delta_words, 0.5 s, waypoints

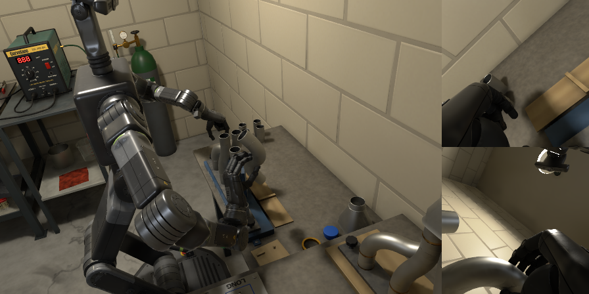R 11 582 813, 71 -28 64, -57 -76 30, 31, tips 16 22 124, 22 68 125, 4 69 125, -12 69 121, -27 66 109. L -108 750 1273, 0 100 1, -97 0 -24, 26, tips 15 -18 124, 15 -75 125, 6 -43 75, -10 -40 66, -21 -39 60. Base. Camera 876, -7 53 84, 99 13 0

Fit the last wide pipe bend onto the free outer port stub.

R left 7 down 77 near 10 tipaway 7 cw 2 tipleft 35 close 15t498530491i499483495m500491497r500498500l500499500 L right 0 close 1t500500500i500500500m500500500r500500500l500500500 B500500500
